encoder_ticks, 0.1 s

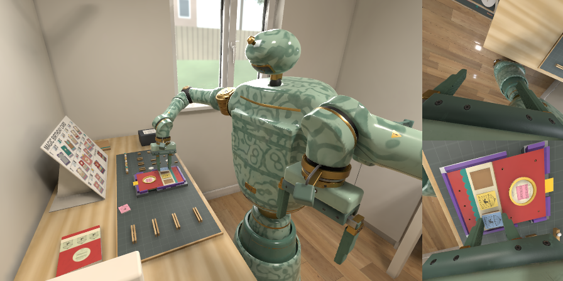R joints 76 88 -88 127 -126 78 -60, 357 -374 56, 9 9 -99, 98 -19 7, 39. L joints 106 79 -77 135 153 -130 105, 336 319 250, -1 0 -100, -1 -100 0, 110. Torso joints 289. Base. Camera 651 454 555, -52 -76 -39, -83 56 1
2909,3051,1044,3498,616,2937,1363,39,3259,2942,1175,3582,3788,571,3239,110,289,0,0,2048

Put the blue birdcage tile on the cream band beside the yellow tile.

2897,3046,1037,3489,618,2917,1368,36,3259,2942,1175,3582,3788,571,3239,110,289,0,0,2048
